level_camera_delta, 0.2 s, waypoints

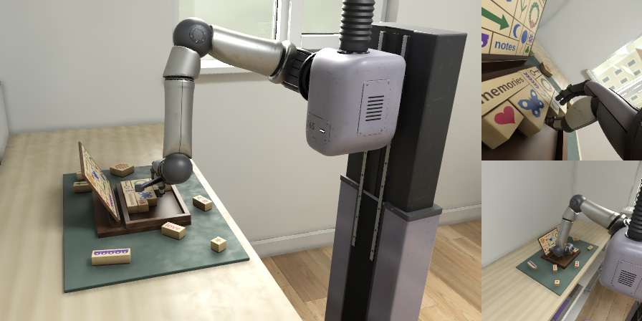R -200 527 1122, -15 90 41, -32 -44 84, 33, tips 13 16 105, 20 62 106, 6 63 106, -8 34 55. Base. Camera 580, 1 37 93, 100 -3 0

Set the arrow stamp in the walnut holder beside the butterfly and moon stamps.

R496480503499497499499t500500500i500500500m500500500r500500500 B500500500
